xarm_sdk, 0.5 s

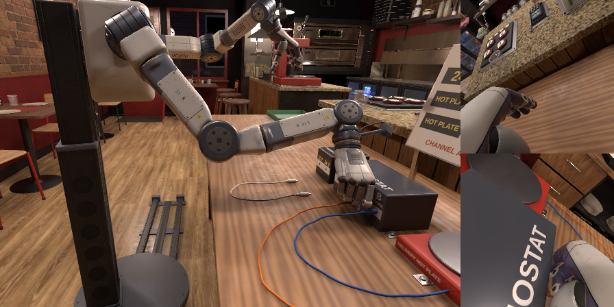R 518 -564 27, 0 0 -100, -37 -93 0, 1, tips 16 36 104, 18 59 109, 7 45 63, -10 43 56, -22 42 50. L 620 -62 331, 0 0 -100, -100 0 0, 96, tips 15 12 123, 21 -106 124, 4 -106 125, -13 -107 122, -28 -104 102. Base. Camera 29 -988 347, 35 88 -32, 93 -36 2
right.set_servo_cartesian([518.5, -563.8, 27.0, 179.8, -0.1, -22.0])
right.set_gripper_position(8)
right.move_thumb(15.6, 36.0, 104.4)
right.move_index(18.0, 59.1, 108.9)
right.move_middle(6.6, 44.7, 63.1)
right.move_ring(-9.8, 43.1, 56.0)
right.move_little(-21.9, 41.8, 50.5)
left.set_servo_cartesian([619.8, -62.2, 330.6, -179.9, 0.0, -89.9])
left.set_gripper_position(850)
left.move_thumb(15.1, 12.0, 123.1)
left.move_index(21.1, -105.7, 124.2)
left.move_middle(4.0, -106.2, 125.3)
left.move_ring(-12.5, -106.9, 121.6)
left.move_little(-28.1, -104.4, 102.2)
base.move(0.0, 0.0, 0.0)

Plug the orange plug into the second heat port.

right.set_servo_cartesian([527.6, -565.8, 26.5, 180.2, -0.4, -22.0])
right.set_gripper_position(0)
right.move_thumb(19.9, 52.1, 95.8)
right.move_index(22.6, 40.0, 96.2)
right.move_middle(6.6, 44.8, 63.1)
right.move_ring(-10.0, 42.4, 55.9)
right.move_little(-21.6, 41.8, 50.4)
left.set_servo_cartesian([622.0, -62.7, 329.4, -180.0, 0.0, -89.9])
